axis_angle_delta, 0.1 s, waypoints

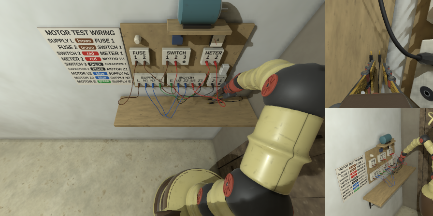R 623 -209 60, 41 7 -91, 90 15 41, 21. Base. Camera 51 186 743, 59 -2 -81, -4 -100 0

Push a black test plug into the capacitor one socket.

position: 0.2 0.1 -0.3; rotation: -0.06 -0.76 -0.65 0.6
base: 0.1 0.1 0.0
